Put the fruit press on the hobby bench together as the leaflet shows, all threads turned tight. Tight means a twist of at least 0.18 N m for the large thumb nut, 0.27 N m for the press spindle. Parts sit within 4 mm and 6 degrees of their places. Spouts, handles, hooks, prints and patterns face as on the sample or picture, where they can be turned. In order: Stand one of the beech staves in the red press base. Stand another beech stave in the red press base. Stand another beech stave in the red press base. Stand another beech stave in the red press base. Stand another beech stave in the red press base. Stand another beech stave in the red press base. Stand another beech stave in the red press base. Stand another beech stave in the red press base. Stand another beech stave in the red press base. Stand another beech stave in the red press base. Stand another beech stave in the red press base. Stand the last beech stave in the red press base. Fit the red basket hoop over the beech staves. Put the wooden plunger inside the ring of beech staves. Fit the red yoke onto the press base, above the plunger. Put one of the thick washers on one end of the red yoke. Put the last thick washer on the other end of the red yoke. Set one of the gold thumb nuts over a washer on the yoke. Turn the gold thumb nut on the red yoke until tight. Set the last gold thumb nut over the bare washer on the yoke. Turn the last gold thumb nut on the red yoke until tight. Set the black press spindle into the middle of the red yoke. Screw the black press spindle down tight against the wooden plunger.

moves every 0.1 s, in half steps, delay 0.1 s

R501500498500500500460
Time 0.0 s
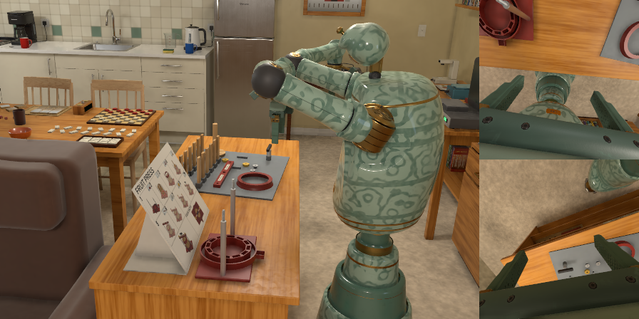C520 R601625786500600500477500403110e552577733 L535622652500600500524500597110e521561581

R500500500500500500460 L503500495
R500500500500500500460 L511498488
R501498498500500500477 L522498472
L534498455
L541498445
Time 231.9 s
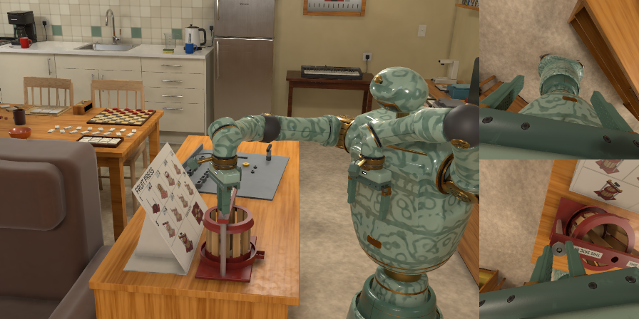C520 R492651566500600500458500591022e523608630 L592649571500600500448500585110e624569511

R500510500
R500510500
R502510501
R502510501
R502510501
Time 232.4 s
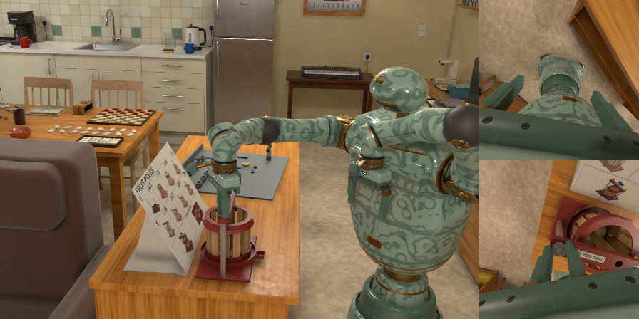C520 R492654566500600500458500591022e523610630 L592649571500600500448500585110e624569511

R502512501
R500498500
hold
hold
hold
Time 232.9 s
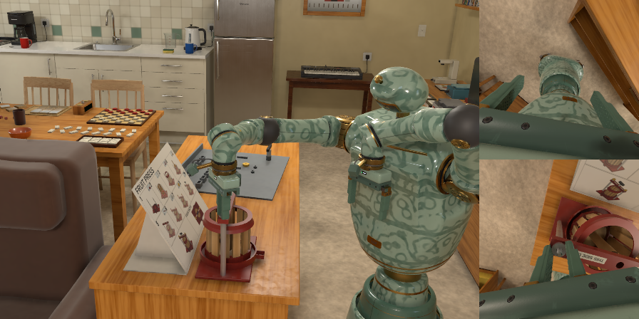C520 R492654566500600500458500591022e523611630 L592649571500600500448500585110e624570511

hold
R502500501
R502500501500500500526
hold
hold
hold
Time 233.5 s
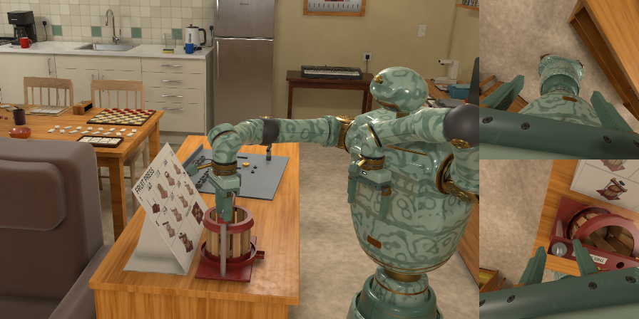C520 R492654566500600500458500591048e522611630 L592649571500600500448500585110e624569511

R500498500
R500490500
R500478500
R502458501
R502442501
R502444501
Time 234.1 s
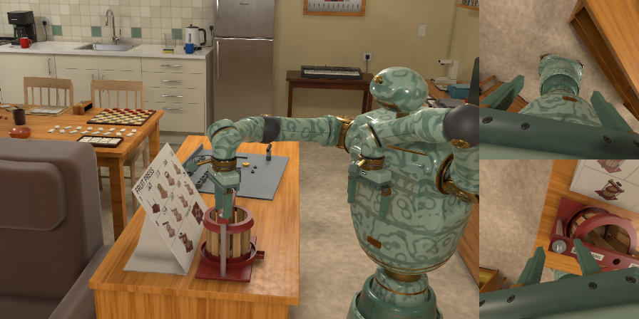C520 R492652566501600500458500591048e523608630 L592649571500600500448500585110e624569511

R502460501
R502478501
hold
hold
hold
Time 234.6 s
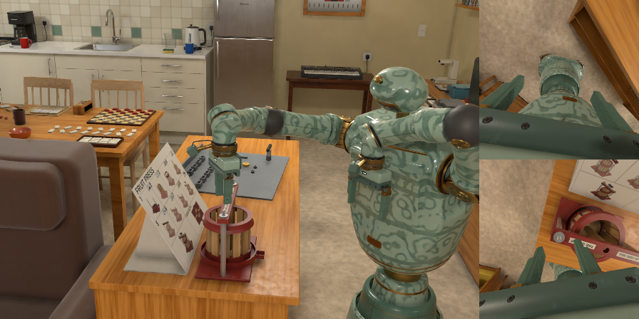C520 R492641566501600500458501591048e525602628 L592649571500600500448500585110e624569511

hold
hold
R501500498
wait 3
B500498498
B499491492
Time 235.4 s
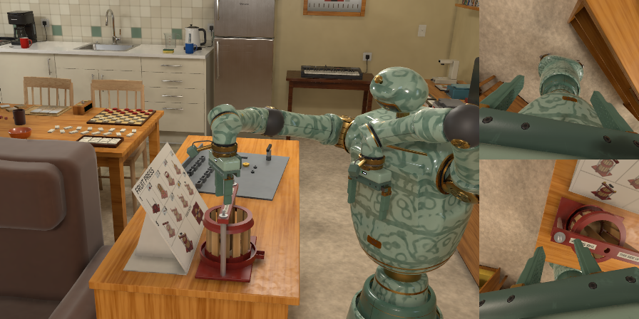C520 R492642566501600500458500591048e526602628 L592649571500600500448500586110e624569511

B497479483
B494466473
B492456464
B491451459
B491449458
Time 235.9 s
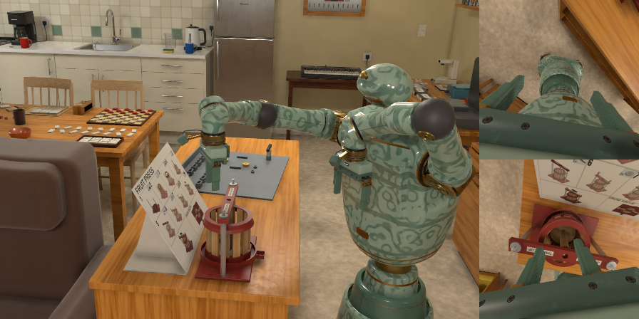C520 R482642594500600500466500594048e521602648 L582649591500600500456500590110e611570525

B492451460
B493456464
B494465471
B496476480
B498489490
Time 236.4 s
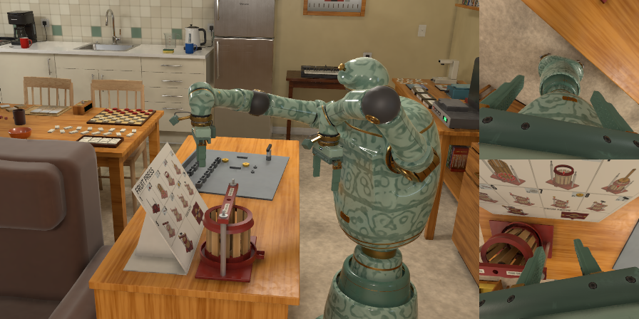C520 R471642637501600499479501598048e518602687 L570649621500600500468500595110e589569553

hold
hold
hold
hold
R504502512
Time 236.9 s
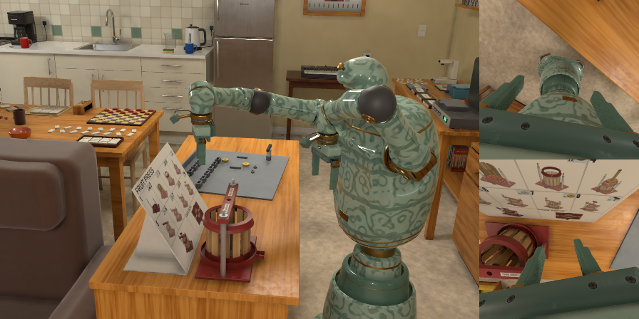C520 R471642639500600500480500598048e518602692 L570649622500600500469500595110e587569556

R507506522
R513510544
R519516567
R525522590498498499500
R530528607
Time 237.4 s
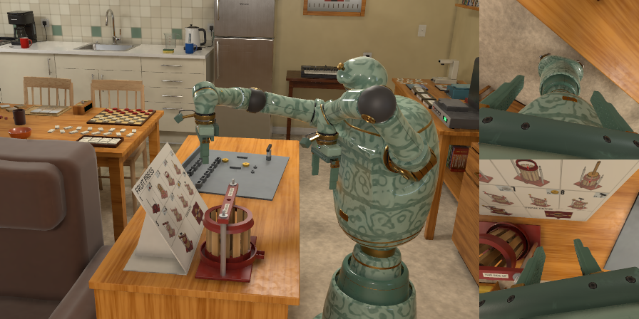C520 R474644650500600500480500598048e515604704 L570649622500600500469500595110e587570556

R533528616501498498500
R534530619501498498500
R534530619
R534530619501496498500
R534530619
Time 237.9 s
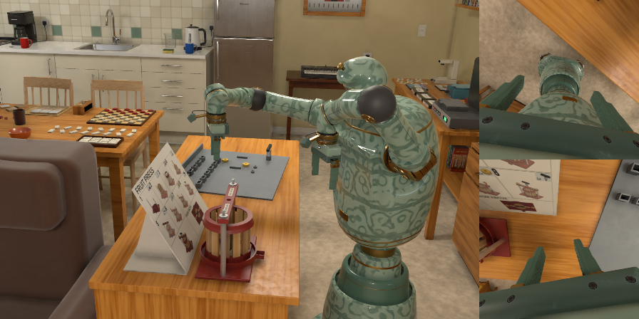C520 R482652680500600499478501597048e518611737 L570649622500600500469500595110e587570556

R536532620
R536534620501498498500
R533534621501496498500
R531532619
R532532618500498500500
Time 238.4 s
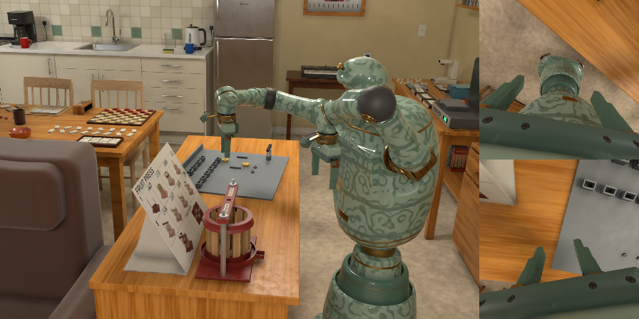C520 R490661710500600500475500597048e533616764 L570649622500600500469500595110e587570556

R534530619500498500500
R534528619501496498500
R534526619
R534526619501498498500
R532530618500498500500
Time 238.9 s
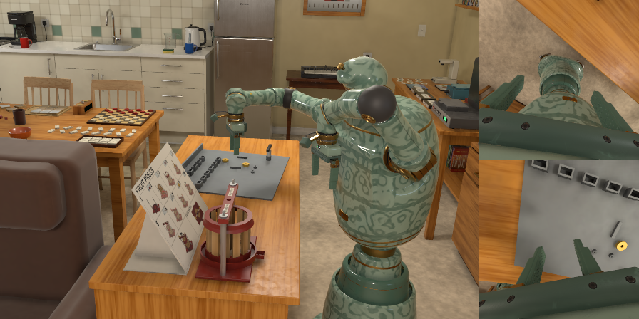C520 R499668741500600499472501596048e555620781 L570649622500600500469500595110e587570556

R532534618502498501500
R532540615502498501500
R530546611
R529554606501498498500
R527558597e541506507
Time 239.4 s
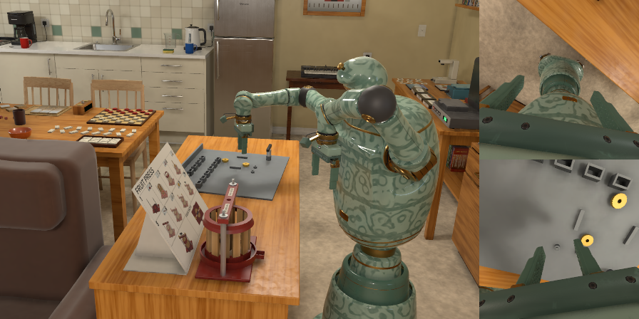C520 R507679771500600499471501596048e575620789 L570649622500600500469500595110e587570556

R522558577502498501500
R515554552
R508542527
R503530510
R500514503
